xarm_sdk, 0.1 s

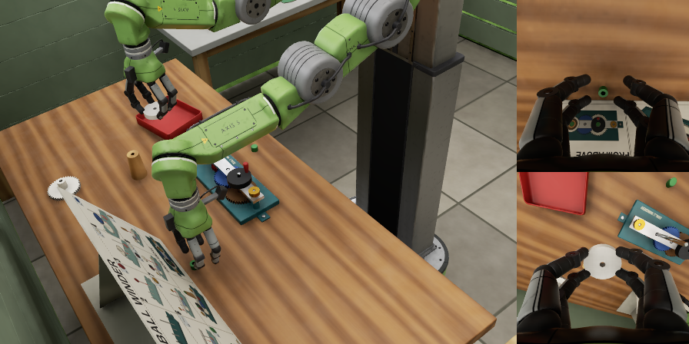R 550 -180 1028, -1 0 -100, -42 91 1, 37, tips 19 -27 146, 18 26 146, -18 27 146, -18 -28 146. L 654 163 890, 0 0 -100, 0 100 0, 47, tips 18 37 147, 18 -26 147, -18 -26 147, -18 26 147. Base. Camera 907 908 1780, -37 -65 -67, -82 57 -10
right.set_servo_cartesian([550.3, -179.9, 1028.0, 179.5, -0.4, -155.0])
right.set_gripper_position(251)
right.move_thumb(18.7, -27.2, 145.9)
right.move_index(18.4, 26.1, 146.1)
right.move_middle(-18.4, 27.1, 146.1)
right.move_ring(-18.4, -28.0, 146.0)
left.set_servo_cartesian([654.3, 163.0, 889.9, 180.0, 0.0, 179.7])
left.set_gripper_position(314)
left.move_thumb(18.1, 37.0, 147.2)
left.move_index(18.4, -25.5, 146.9)
left.move_middle(-18.4, -26.1, 146.9)
left.move_ring(-18.4, 25.8, 147.0)
base.move(0.0, 0.0, 0.0)

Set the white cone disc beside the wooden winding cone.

right.set_servo_cartesian([580.5, -230.9, 1028.1, 179.8, 0.2, -145.0])
right.set_gripper_position(153)
right.move_thumb(18.4, -15.6, 142.4)
right.move_index(18.4, 7.7, 139.8)
right.move_middle(-18.4, 8.7, 140.6)
right.move_ring(-18.4, -9.0, 140.5)
left.set_servo_cartesian([654.2, 163.5, 889.3, 180.0, 0.0, 179.7])
left.set_gripper_position(209)
left.move_thumb(18.1, 24.0, 147.2)
left.move_index(18.4, -20.5, 146.9)
left.move_middle(-18.4, -21.1, 146.9)
left.move_ring(-18.4, 20.8, 147.0)
